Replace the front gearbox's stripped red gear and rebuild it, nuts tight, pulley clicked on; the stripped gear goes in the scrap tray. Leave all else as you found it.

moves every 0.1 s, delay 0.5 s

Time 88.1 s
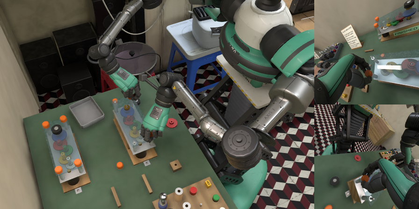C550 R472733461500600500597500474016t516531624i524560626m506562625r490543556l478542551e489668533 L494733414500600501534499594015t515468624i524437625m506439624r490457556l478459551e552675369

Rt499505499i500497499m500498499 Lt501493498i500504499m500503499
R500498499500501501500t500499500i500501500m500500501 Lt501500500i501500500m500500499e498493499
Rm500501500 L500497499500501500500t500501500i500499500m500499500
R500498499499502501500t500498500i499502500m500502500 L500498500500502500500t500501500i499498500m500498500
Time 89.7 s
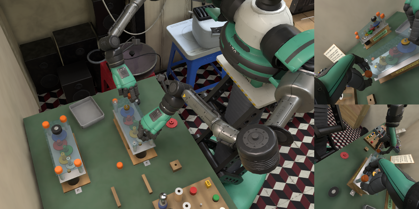C550 R472733461500600501536501407027t516526624i524568626m506568625r490542560l479539554e498666554 L494733414501600499596499528027t514475624i523433625m506433625r490459559l478460553e564660353

Ri500496500m500495500 Li500505500m500504500
Rt499504500i500496500m500498499 L500500499501500500500t500497501i500504500m500502500
R500500501500495500500t500506498i499498499m500495498r500500499 L500500499501495500500t500497501i500501500m500499500
R500501501501482500500t501516495i499494498m499491496r500500497l500500498 L501500500500483500500t500499500i499502499m500501500
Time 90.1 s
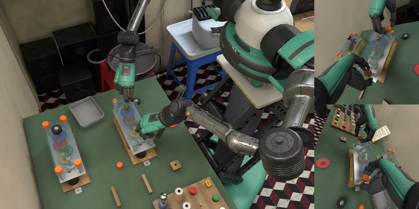C550 R473733462500600501477501403026t516526624i524567625m506567626r490540565l478539558e503663562 L494733414500600499595499468026t515474624i524433625m506433625r490460564l478461557e571653349

R499500501501469500500t502521492i498492497m499487495l501500497 L501500500499470500500t501494498i499506499m500504499r500500499l501500499
R499500500500461500500t501521492i499491497m499487494r500500497 L500500500499459500500t501489496i498509498m500507498r500500497l501500497
R499499499500457500500t501523490i498489496m500485493r500500497l501501497 L499500500500452500500t501485495i498511497m500509497e477516514
R499499499500452500500t500526489i498488496m500484493r500500497 L499499500500447501500t501484494i498512496m500509496r500500497l501500497
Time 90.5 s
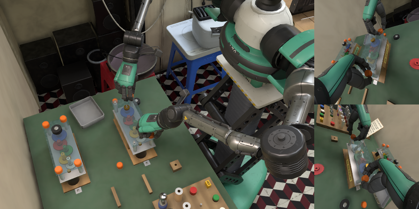C550 R472733461500600500473500404017t515531624i524562625m506565626r490540566l479539559e503662562 L493732414500600500593500464019t515470625i524436626m506435625r490460566l478461560e572653348

R499499499500448500500r500500497l500500498 L499498500499445500500t501482494r500500497l501499497e463517529
R499498499500445500500m499485493r500500497l500500498 L499498500499443500500t501483494
R499498498500443500500t500524490i499490496m499486494l500500498e479504451 L499498500499443500500r500500497l500500498e466518536
R499498497501442500500t499522491i499491497m500487495r500501497l500501498 L500499500499445499500t502484494i498509496m500507497l500500498e468509536
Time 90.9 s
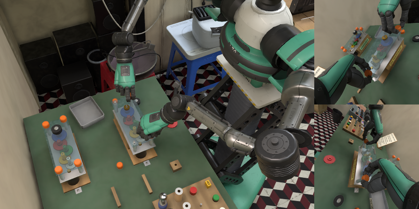C550 R472733462500600501523501403013t517534623i523561624m506563625r490540562l479539556e499664557 L494732414501600500599499516015t516467624i524437626m506437625r490460563l479461557e567659352

R499498497501447500500t498520492i499492497m500489495 L500499500499453499500i498509497m500506498r500499497l500500498e471494532
R500499497501467500500t498519493i499493498l500501499 L500499500499471500500l500499498
R501499498501487501500t497518493i499494498m500490496r500501499l500501499 L500499499500489500500t502482494i498510497m499507497r500499498e493494507
Rt497517494 Lt502481493i498511496m499508496r500499499l500499499
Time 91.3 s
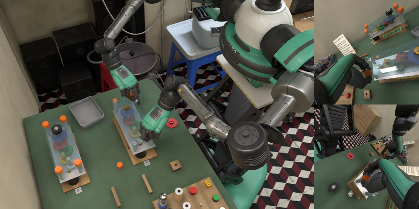C550 R472733462500600499584500446013t517533623i523561624m505563625r490540559l479540553e492667541 L493732414500600500557500582015t515468624i524439625m506438625r490460560l479460554e553667364

Rr499502499 Lt502484495i498509497m500507497r500499499l500499499
R500499498500502500500t497516494i499495498m499491496 L500499499500502500500t502481493i498510496m500507497r500499499
R500495498500509500500 L500495499500509500500t502487496i498507498m500504499r500499499e500484496
R501492498500515501500 L501491499500516500500r499499499e502477492
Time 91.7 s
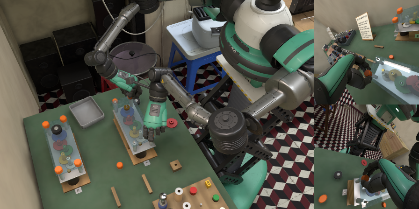C550 R472732461501600500600499493014t517533624i523561624m506563625r490541557l478541551e488667528 L493732414500600500516500599015t515468623i524438625m506438625r490459557l479459552e545666373

R502490499500519501500t497519493i499493498m500489495 L502487500500519500500t502485495i498508497m500506498e506478488
R504491501500520500500t498521491i499492497m500487494 L505487501500520499500t501487496i499508497m500505498
R507495505500519500500t498514495i499495499m500490496 L510489502500520500500t501488497r500499500
R510501509500519500500i499496499 L515493503500520500500t501487496
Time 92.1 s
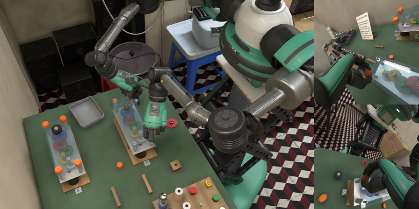C550 R472732461501600500599499488014t517533623i523561624m506563625r490543556l478542551e488667529 L493731414500600500521500598015t515468623i524438625m506438625r490458556l478459551e545663372

R514505512500519500500 L521499504500520500500t502486496i498509498m500506498
R517508513500519500500t500514495 L524503505500519500500i498508498
R519511514500519500500 L526509506501519500500
R520513515500519500500 L525513505501520499500t501488496
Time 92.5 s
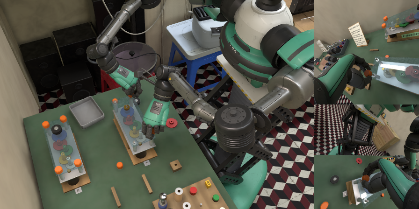C550 R473729461500600500593500463014t514533623i523560624m506564625r490543556l478542551e490666537 L495726414500600500547500588015t515468623i524438625m506438625r490457556l478458551e549656366

R520514514500519500500 L522519504500520499500t501489496m500505497
R518515513500518500500 L518523504500519500500t501489497m500504498
R514519511499518500500t501515495i499495498m500489495 L514526503501519500500t501489497i499507498
R512523509499519499500 L510527502501520500500t501488496i499508497m500505498
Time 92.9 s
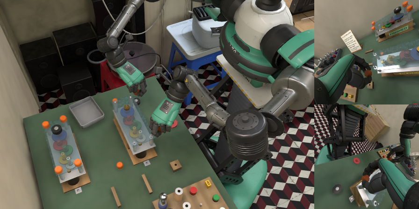C550 R480732467500600500579500439014t514533623i523560624m506564625r490543556l478542551e496666550 L504727416500600500570500572015t515467624i524438626m506438625r490457556l478458551e555654360

R509526506500519499500 L508529501500520500500t502486495i498509497
R506527504500519500500e508500509 L506530501500519500500t502484495i498509497m500506498
R504528503500519500500t500517494e506501506 L504530501500519500500t502481493i498511496m500508497
R503528503500519501500t501520493i499493498m499487495e505503504 L503529500501519500500t503479492i498512495m500509496e511510495
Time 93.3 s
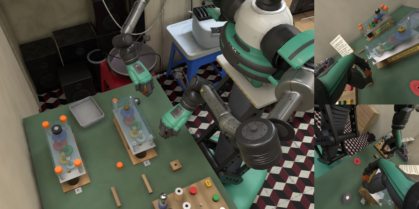C550 R487739472500600500560500420014t514533623i523560624m506564625r490543556l478542551e503665561 L512736418500600500587500549015t515468624i524438626m506438625r490457556l478458551e561657355

R503527502500518500500t501523491i499491497m499485494 L503528500501520500500t503478492i497513495m500510496e517517493
R502525501499518500500t502526489i499490496m499484492 L502526500501520501500i497513496e520522493
R500521500499519500500t501521492i499492497m500486494 L501522500500519501500e517517494
R500517500500519501500t501522491i499492497m500485493 L500517500500519501500e511508496
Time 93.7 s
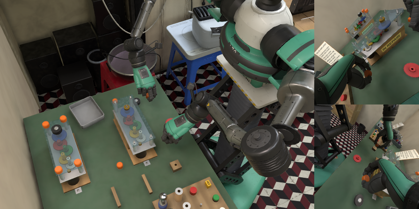C550 R490750474500600501536500407014t515533623i523560624m506564625r490543556l478542551e507666565 L515749418501600499597500523014t515467623i524438625m506438625r490457556l478458551e564660353

R500512500500519501500t501523491 L500513500500520500500t502481494i498513496m500509497e510504497
R501510500500518500500t501522491 L500512500501520500500t502485495i498511496m500507497e507501497
R501507500500519500500t500514496i499496499m500489496r500501499 L500509499501519500500
R500506500500517500500t500509497i499498499m500493497 L500507499500517500500t501490497i499507498m500505498e499495499
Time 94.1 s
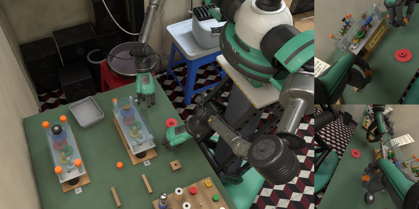C550 R491761475501600500510500400013t515533623i523560624m505564625r490543556l478542551e508668566 L516760418500600500600500494014t515467623i524438625m506438625r490457556l478458551e571667351

R499503500499510500500t500503499i500499500m500498499r500500499 L500503500500510500500t500496499i500502500m500501500
Rt500500499i501500500m500501500r500499500 Lt500499500i500499501m500499501
Rt500499500i500501500 Lt500500499i500498500m500498500
Rt500499500i500502500m500502500 Lt500501500i500496500m500497500
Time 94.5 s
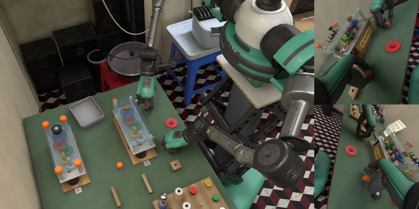C550 R491765475500600501483501401014t515533623i524560624m506564625r490543556l478542551e510670567 L516765419500600500594500466014t515468624i524439625m506438625r490457556l478458551e573668350

Rt500499500i500503500m500503500 Lt500501500i500496500m500497500
Rt500493500i500507500m500507500r500499502l500499501 Lt501506500i500490500m500493500r500501502l500501501
Rt500491501i500506501m500507500r500499506l500499504 L501503500t501509500i500488500m501491500r500502503l500501504
Rt500490501i500505501m501507500r500499505l500499503 Lt502511501i500488501m501491500r500503505l500501503
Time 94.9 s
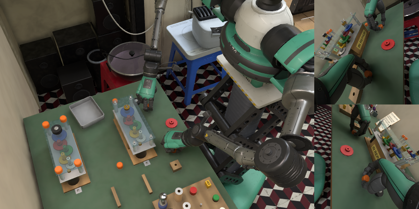C550 R491766475500600500475500403017t515531623i524561624m506565625r490542556l478542551e511671567 L515765418500600500591500458017t514470624i524439625m505437625r490457556l478458551e573666349

Rt499491502i500503501l501499505 Lt501511502i500491501m501492501r500501506l501501505
R500499500t499489501i500505500r500500502l500500503 L501499500t501513502i500489501m501491501r500500504
R500496500t499490501r500500502l500500503 L501493500t501512501i501490501r500499503l500500503
R500491501500501500500t500492500i500503500r500500502 L500484500t501514500i501492500m500493500r500500502l500500502
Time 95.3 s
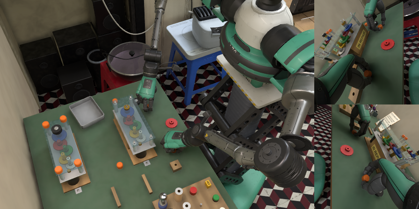C550 R491766475500600500475500403027t515527623i524567624m506570625r490541558l478541552e511671567 L515765418500600500591500458024t514472623i523433624m506432624r490458558l478459552e573667349

R500485500t501500500m500499500r500500502 L499474500t500509500i500494500m500493500r500500502e506488495
R500482500500501500500t501504500r500500502l501500501 L500468500t499509500i500492500m499490500l501500501e510485493
R500479499500501500500t500505500r500500502 L500463501t499511500i500488500m500487500r500501501l501500501
R499477500t500504500 L497460501500499500500t499514500i500485500m500485500
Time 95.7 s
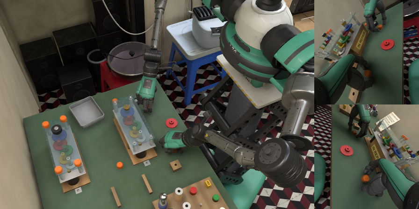C550 R491765475500600500475500403042t514517625i524573625m507574625r490541562l478540557e511671568 L516764418500600500591500458048t516484625i523421625m507421625r490459563l478460557e574666349

R499475500500501500500l500499501 L496460502500497499500t500516498i500488500m500484500
R498474501 L494460503500495499500i499493500
R497473501500501500500 L491461504500492500500i500494499e497479501
R496474501 L487466506500489500500
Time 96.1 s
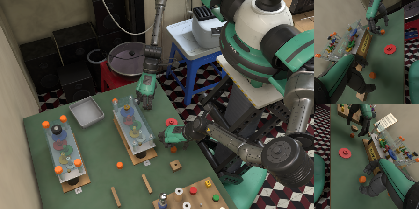C550 R491758475500600500473500404041t515518625i524574625m507574625r490541565l479540558e512668570 L515752419500600500591500458071t515496625i524410626m506410625r490459565l479460559e577659347

R494474501500501500500 L482474508500488500500
R492474501 L476482510499489500500
R491475503501501500500 L469488513499489500500
R489476502 L465491515500488500500
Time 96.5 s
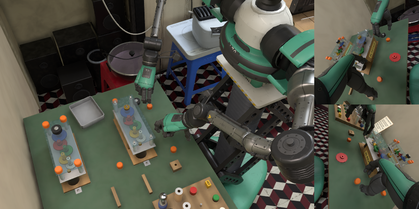C550 R490748475500600500472500404039t515520625i524574625m507574625r490541566l478539559e514663573 L513735420500600500594500465096t515512623i524397625m506394625r490460566l479460559e578650346

R486477503500501500500 L464492516500488500500e465497523
R483480504 L464491515500489500500
R480482504500501500500 L463491516500489501500
R478486504 L465493515500488501500
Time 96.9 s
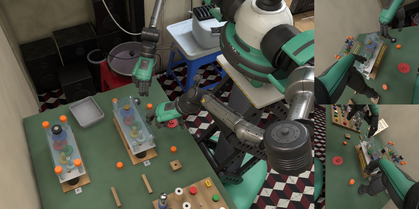C550 R487737476500600500470500404039t515520625i524574625m507574625r490541566l478539559e516659575 L503727424500600500598500481096t515512623i524394624m506394625r490460566l479460559e568647350

R476489504500501500500 L466495514500488501500
R475492505 L471502512500489500500
R474493505500501500500 L478513510500489500500e480508524
R475493505500501500500 L486520507500489501500
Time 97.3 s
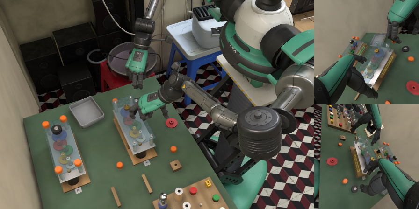C550 R480728477500600500469500405039t515520625i524574625m507574625r490541566l478539559e517657575 L488723430501600500600499498096t515512623i524394624m506394625r490460566l479460559e555647360

R477494505500502500500 L492522503500488501500
R479494504 L497520501500488501500
R483495503 L500516500500489500500
R487496502500501500500 L500513499499489500500
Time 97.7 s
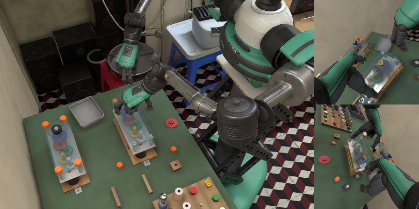C550 R470725479500600500468500405039t515520625i524574625m507574625r490541566l478539559e515657574 L476724435501600500599499514096t515512623i524394624m506394625r490460566l479460559e545649371

R491498502 L500512500500489500500
R494499501 L500509500500491501500
hold
hold
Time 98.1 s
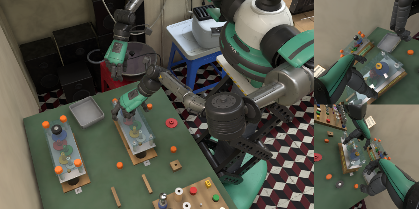C550 R461722481500600500467500406039t515520625i524574625m507574625r490541566l478539559e513658573 L474733436500600500595500531096t515512623i524394624m506394625r490460566l479460559e542655376

hold
hold
hold
hold
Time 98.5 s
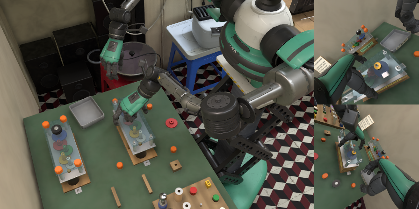C550 R458722481501600500466500406039t515520625i524574625m507574625r490541566l478539559e512658572 L474736436500600500591500542096t515512623i524394624m506394625r490460566l479460559e540658379

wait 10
Rt500499500i500502501m500499500
Rt500491501i498511502m499489494
Rt500480501i496522501m498476477
Rt500473499i493526498m499473459
Rt500477497i494520496m502483462
Ri495510497m501494478
Rm500498492
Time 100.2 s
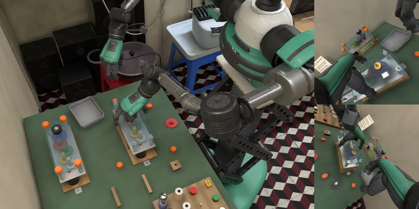C550 R458722481500600500466500406040t515519625i524575626m507573625r490541566l478539559e513658572 L474736436500600500591500542096t515512623i524394624m506394625r490460566l479460559e540658379

Rm500500495
Rm500501496
hold
hold
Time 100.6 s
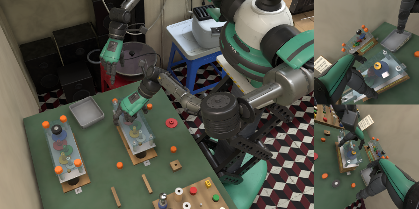C550 R458722481500600500466500406068t515491624i517604624m506543581r490541566l478539559e513658572 L474736436500600500591500542096t515512623i524394624m506394625r490460566l479460559e540658379

L500499500
L499499500500501499500t500492502i500506501m500502500
Lt500490502i500509501m500508500
L499499500500500500500m500510500
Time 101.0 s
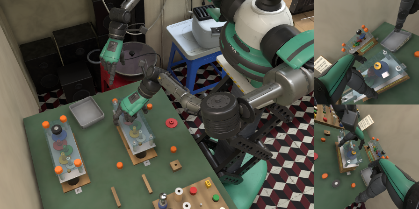C550 R458722481500600500466500406072t515488623i515606624m506544574r490541566l478539559e513658572 L474736436500600500591500542096t515512623i524394624m506394625r490460566l479460559e540658379

Lt500499500i500502500m500505500
Lt500497501i500503501m499500500
Lt500489502i499506501m500502500r500500499l500500499
Lt501482502i499509501m500506500r500500497l500500497
Lt501479502i499510501m500508500
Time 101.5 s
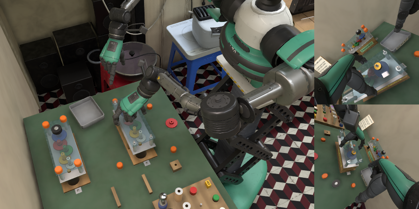C550 R458722481500600500466500406072t515488623i515606624m506544574r490541566l478539559e513658572 L474736436501600500591499541090t515506624i524401625m506401625r490460566l479460559e540658379

Li500511501m500508500r500500497l501500498
Lr500500497l501499498
Ll501499498
Lr500500497l500500498
L501498500l500500498
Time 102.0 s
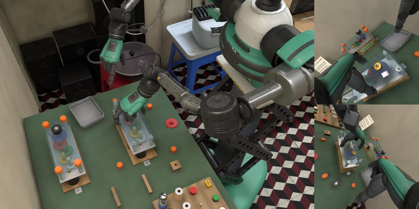C550 R458722481500600500466500406072t515488623i515606624m506544574r490541566l478539559e513658572 L474736436500600500591500541088t515504625i524402625m506402625r490460563l479460557e540658379

L501497500r500499497l500500498
L500496500
L500495500r500499498l500499498
L500494500
L500495500
Lr500499499
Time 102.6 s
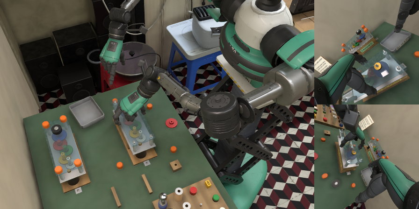C550 R458722481500600500466500406072t515488623i515606624m506544574r490541566l478539559e513658572 L474736436500600500591500541087t515504625i524402625m506402625r490460559l479460553e540658379

hold
hold
L500503500497500498500r499498499e496497507
L500505500494500497500
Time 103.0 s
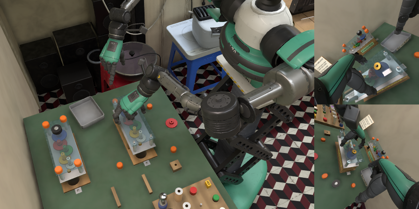C550 R458722481500600500466500406072t515488623i515606624m506544574r490541566l478539559e513658572 L474734436500600500591500541087t515504625i524402625m506402625r490459557l478459551e540657378

L500504501495500498500
R500500501
L501499500
hold
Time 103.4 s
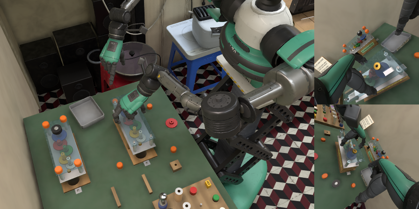C550 R458722481500600500466500406072t515488623i515606624m506544574r490541566l478539559e513658572 L474734436501600499591499541087t515504625i524402625m506402625r490458556l478459551e540657379

L501498500
L500498500
L500498500
L500498499
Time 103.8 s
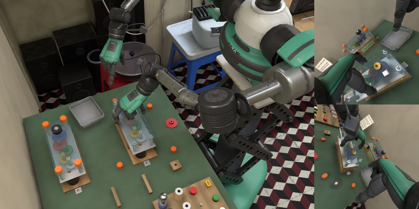C550 R458722482500600500466500406072t515488623i515606624m506544574r490541566l478539559e513658572 L474735436503600494591500541087t515504625i524402625m506402625r490457556l478459551e539657382

L500497500
L500497501
L500497501
L500497500
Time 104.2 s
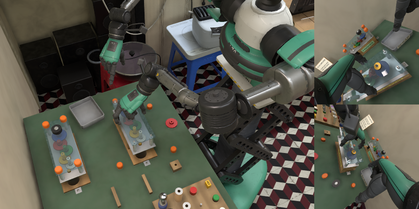C550 R458722481500600500466500406072t515488623i515606624m506544574r490541566l478539559e513658572 L474735436503600494591500541087t515504625i524402625m506402625r490457556l478459551e539656381

hold
hold
hold
L501502499503500501500
